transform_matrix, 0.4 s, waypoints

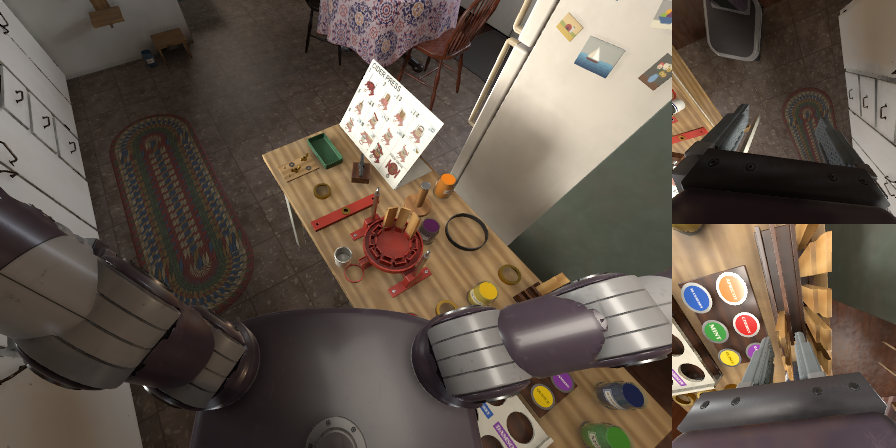R 155 -665 144, 0 0 -100, 46 -89 0, 32. L 210 435 372, 0 0 -100, 1 100 0, 94. Base. Camera 7 -2 959, 50 0 -87, -1 -100 0
right matrix: 0.889 0.458 -0.003 0.155 0.458 -0.889 0.003 -0.665 -0.001 -0.004 -1.000 0.144; gripper: 0.032
left matrix: -1.000 0.010 -0.003 0.210 0.010 1.000 0.004 0.435 0.003 0.004 -1.000 0.372; gripper: 0.094
base: 0.000 0.000 0.000

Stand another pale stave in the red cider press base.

right matrix: 0.889 0.458 -0.002 0.155 0.458 -0.889 -0.001 -0.665 -0.003 0.000 -1.000 0.136
left matrix: -1.000 0.000 -0.001 0.210 0.000 1.000 0.002 0.434 0.001 0.002 -1.000 0.372
